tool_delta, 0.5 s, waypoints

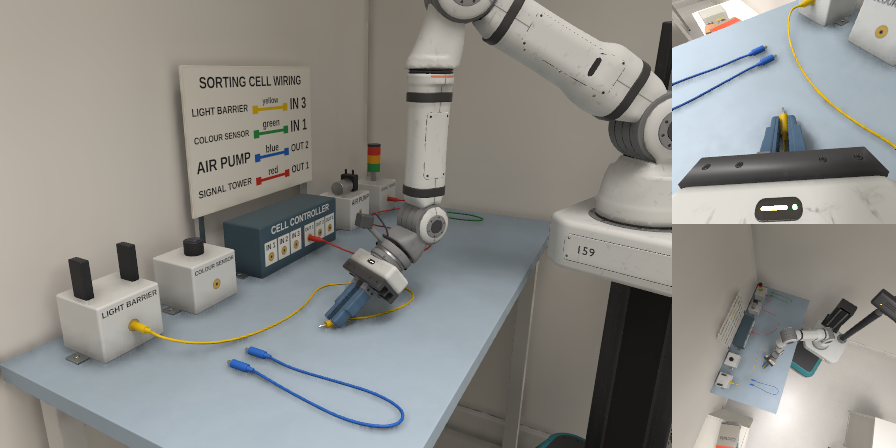R -1 391 765, -68 63 -38, -49 0 87, 11. Base. Camera 406, 0 29 96, 100 1 0

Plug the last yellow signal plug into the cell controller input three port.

R514530472489500509489 B500500500
